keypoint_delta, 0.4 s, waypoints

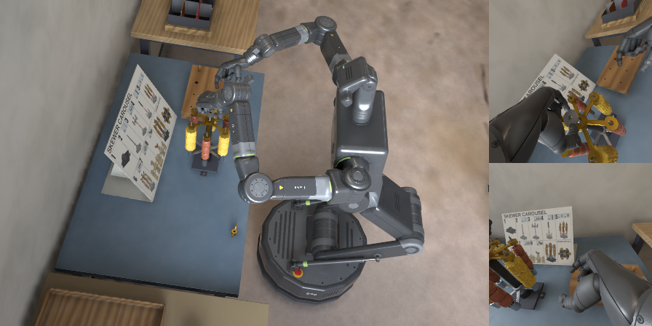R 87 1435 1378, -20 72 -67, -96 0 28, 31, tips 14 15 124, 15 78 126, 7 44 74, -10 40 66, -22 39 59. L 32 1351 1163, 0 100 -1, 81 0 -59, 16, tips 17 -25 107, 17 -67 108, 6 -45 62, -10 -42 56, -22 -42 51. Base. Camera 1626, 9 81 58, 99 -11 0

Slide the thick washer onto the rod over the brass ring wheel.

R500500500504500498496500501t500500500m500500500r500500500l501500499 L499502500488501510513500492t500493497i501507497m500501500r499500501l500500500 B500500500
